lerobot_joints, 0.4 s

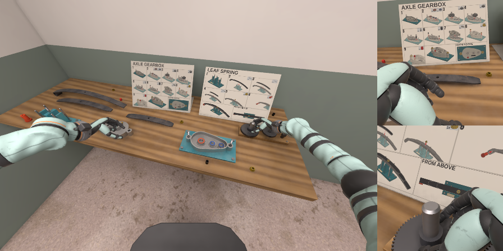R joints 42 53 -37 54 124 -44 7, 617 -356 48, 9 66 -75, 99 -13 0, 25, tips 13 14 104, 13 65 105, 5 37 63. L joints 23 88 -28 122 76 -35 83, 465 273 192, 12 -63 -77, -98 -18 0, 25, tips 13 -13 104, 13 -65 106, 5 -36 62. Torso joints 280. Base. Head 0 41. Camera 122 0 589, 69 0 -73, 0 -100 0
{"right_j1.pos": 42.1, "right_j2.pos": 53.4, "right_j3.pos": -37.5, "right_j4.pos": 54.4, "right_j5.pos": 124.4, "right_j6.pos": -43.7, "right_j7.pos": 6.6, "right_grip.pos": 31, "right_thumb_x.pos": 12.6, "right_thumb_y.pos": 13.6, "right_thumb_z.pos": 104.5, "right_index_x.pos": 12.9, "right_index_y.pos": 65.0, "right_index_z.pos": 105.1, "right_middle_x.pos": 5.3, "right_middle_y.pos": 36.7, "right_middle_z.pos": 62.5, "left_j1.pos": 22.8, "left_j2.pos": 88.1, "left_j3.pos": -27.8, "left_j4.pos": 122.1, "left_j5.pos": 76.1, "left_j6.pos": -35.1, "left_j7.pos": 83.1, "left_grip.pos": 31, "left_thumb_x.pos": 12.5, "left_thumb_y.pos": -13.4, "left_thumb_z.pos": 104.4, "left_index_x.pos": 12.5, "left_index_y.pos": -65.3, "left_index_z.pos": 105.7, "left_middle_x.pos": 5.4, "left_middle_y.pos": -36.4, "left_middle_z.pos": 62.3, "t1.pos": 280.3, "forward.pos": 0.0, "left.pos": 0.0, "turn_left.pos": 0.0, "pan.pos": 0.0, "tilt.pos": 41.4}

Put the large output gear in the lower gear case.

{"right_j1.pos": 42.0, "right_j2.pos": 53.2, "right_j3.pos": -37.5, "right_j4.pos": 54.3, "right_j5.pos": 124.2, "right_j6.pos": -43.5, "right_j7.pos": 6.5, "right_grip.pos": 25, "right_thumb_x.pos": 12.5, "right_thumb_y.pos": 17.8, "right_thumb_z.pos": 104.5, "right_index_x.pos": 12.9, "right_index_y.pos": 62.0, "right_index_z.pos": 105.1, "right_middle_x.pos": 5.4, "right_middle_y.pos": 36.5, "right_middle_z.pos": 62.7, "left_j1.pos": 22.8, "left_j2.pos": 88.0, "left_j3.pos": -27.8, "left_j4.pos": 122.0, "left_j5.pos": 76.1, "left_j6.pos": -35.0, "left_j7.pos": 83.0, "left_grip.pos": 31, "left_thumb_x.pos": 12.5, "left_thumb_y.pos": -13.5, "left_thumb_z.pos": 104.5, "left_index_x.pos": 12.6, "left_index_y.pos": -65.4, "left_index_z.pos": 105.6, "left_middle_x.pos": 5.4, "left_middle_y.pos": -36.6, "left_middle_z.pos": 61.9, "t1.pos": 280.3, "forward.pos": -0.1, "left.pos": -0.2, "turn_left.pos": 0.0, "pan.pos": 0.1, "tilt.pos": 41.4}
